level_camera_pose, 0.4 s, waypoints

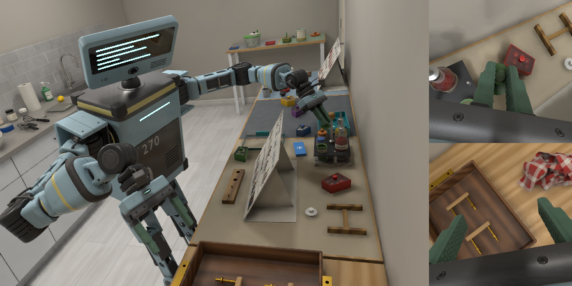R -181 483 544, 46 77 -44, -68 -1 -73, 90. L 348 585 1189, 39 73 -56, -82 0 -57, 14. Base. Camera 1682, -8 45 89, 98 17 0
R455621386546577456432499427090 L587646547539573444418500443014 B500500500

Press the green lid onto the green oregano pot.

R455621386547576455432499427090 L588664562538574444417500444007
